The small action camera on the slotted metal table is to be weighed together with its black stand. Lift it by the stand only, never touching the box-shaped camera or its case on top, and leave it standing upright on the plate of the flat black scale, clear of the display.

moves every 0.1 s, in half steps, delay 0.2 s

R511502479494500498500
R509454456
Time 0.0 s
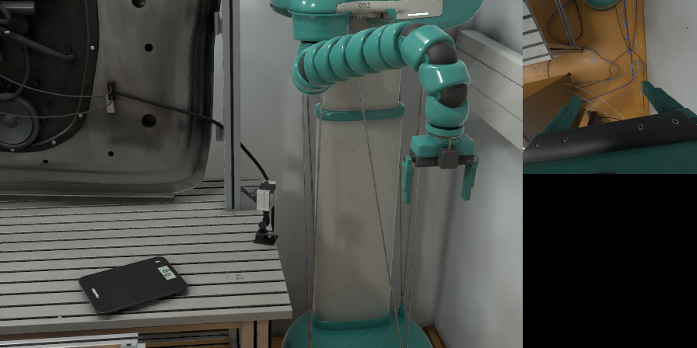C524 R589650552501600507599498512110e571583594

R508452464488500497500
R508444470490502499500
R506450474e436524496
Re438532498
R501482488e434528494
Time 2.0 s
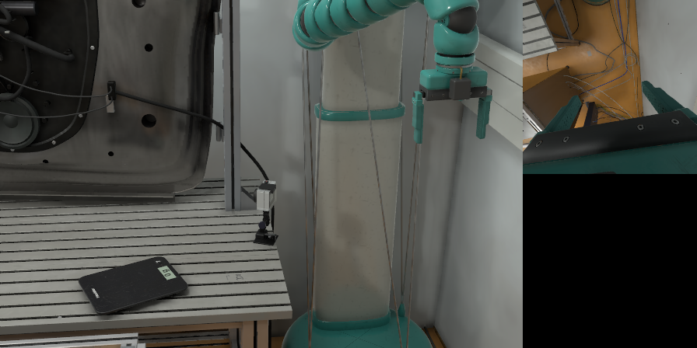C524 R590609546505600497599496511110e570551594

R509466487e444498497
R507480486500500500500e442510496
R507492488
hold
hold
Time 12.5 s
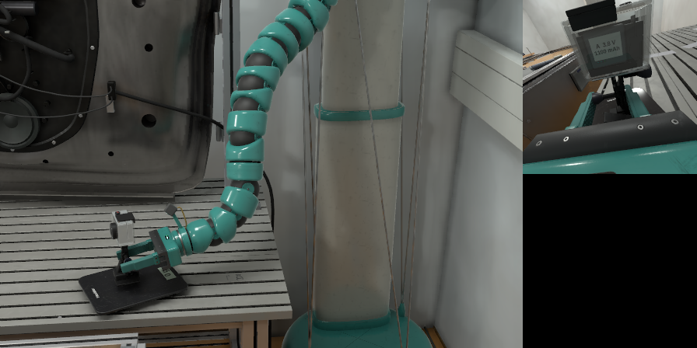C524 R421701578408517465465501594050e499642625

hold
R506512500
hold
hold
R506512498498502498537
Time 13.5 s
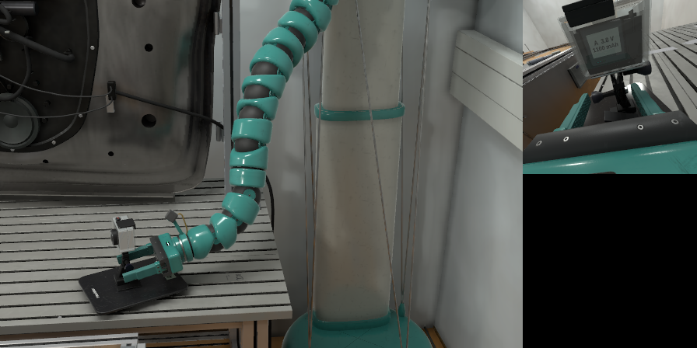C524 R422703577408518465465500594087e501645626

R516500505
R537498512e485496515
R565496520500506496500e497488512
R582490527500514498500e518488503
R590492530500520498500e532492496
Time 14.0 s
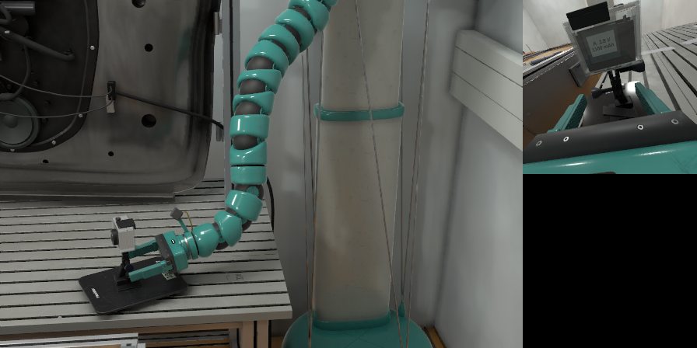C524 R428702581408518466466501594087e501640626

R580494527500524500500
R559498522500520500500
R531502510
R510504501500504500500
hold
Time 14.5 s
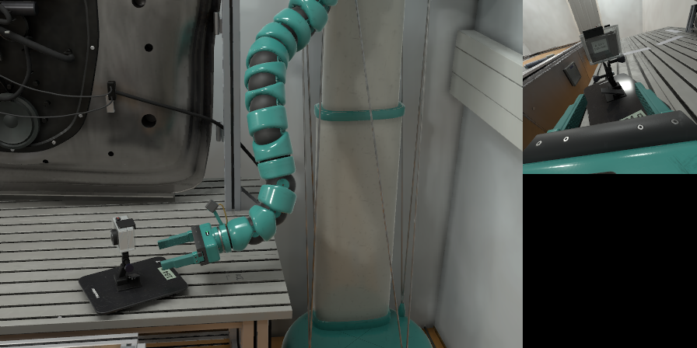C524 R444699587404518480479501598087e513638623

hold
hold
hold
R502498496
hold
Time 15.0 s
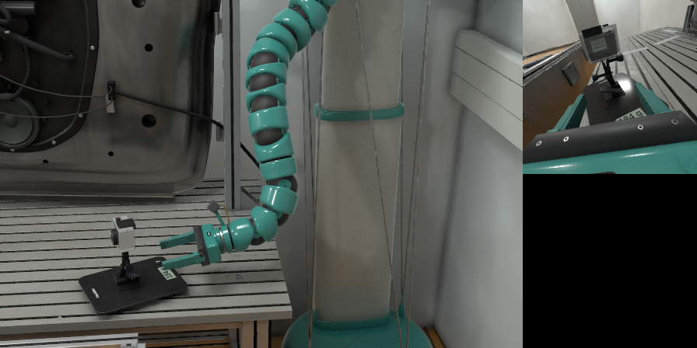C524 R444700587404518480480500598087e514638623

hold
R502502498
hold
hold
hold
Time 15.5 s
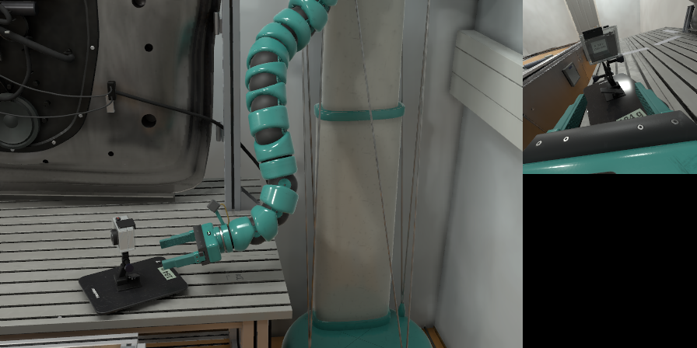C524 R444699587404518480480501598087e514637623

hold
hold
hold
hold
hold
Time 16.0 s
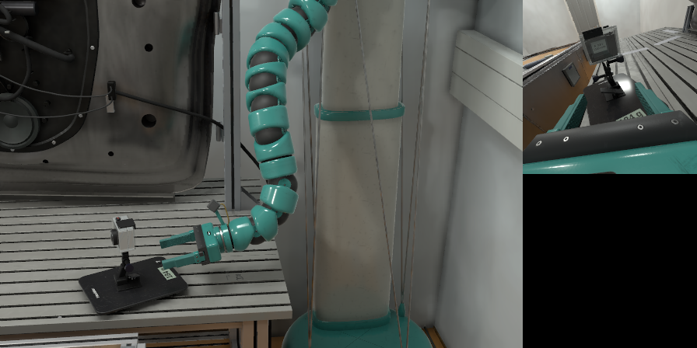C524 R444699587404518480480501598087e514637623

hold
hold
hold
hold
hold
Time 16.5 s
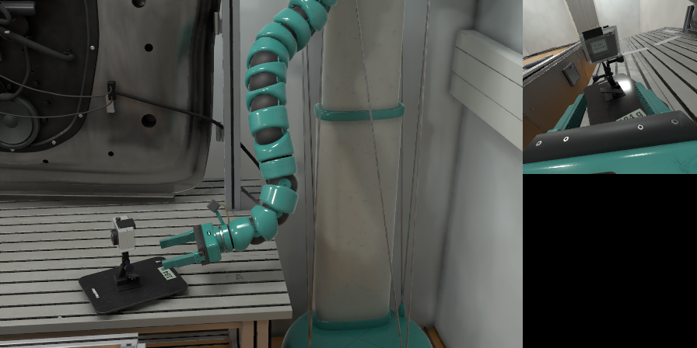C524 R444699587404518480480501598087e514637623

hold
hold
